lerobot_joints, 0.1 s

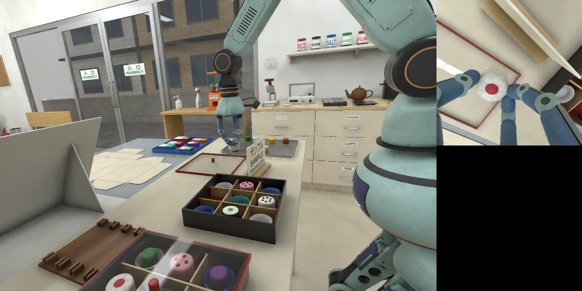R joints 5 23 112 0 38 -99, 442 -38 122, 0 -1 -100, -7 100 -1, 23, tips 0 -48 146, 5 1 147, -6 2 147. Torso joints 290. Base. Camera 196 653 320, 38 -88 -27, -92 -38 -7
{"j1.pos": 4.7, "j2.pos": 23.3, "j3.pos": 111.6, "j4.pos": 0.4, "j5.pos": 38.4, "j6.pos": -98.7, "grip.pos": 17, "thumb_x.pos": 0.0, "thumb_y.pos": -47.5, "thumb_z.pos": 146.3, "index_x.pos": 5.5, "index_y.pos": 1.3, "index_z.pos": 147.3, "middle_x.pos": -5.7, "middle_y.pos": 1.9, "middle_z.pos": 147.3, "t1.pos": 289.8, "forward.pos": 0.0, "left.pos": 0.0, "turn_left.pos": 0.0}

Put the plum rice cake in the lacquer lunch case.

{"j1.pos": -1.8, "j2.pos": 22.4, "j3.pos": 113.2, "j4.pos": -0.2, "j5.pos": 37.9, "j6.pos": -100.9, "grip.pos": 16, "thumb_x.pos": 0.0, "thumb_y.pos": -38.7, "thumb_z.pos": 145.3, "index_x.pos": -8.2, "index_y.pos": -5.1, "index_z.pos": 139.2, "middle_x.pos": 7.8, "middle_y.pos": -3.9, "middle_z.pos": 139.1, "t1.pos": 289.8, "forward.pos": -0.1, "left.pos": 0.2, "turn_left.pos": 0.0}
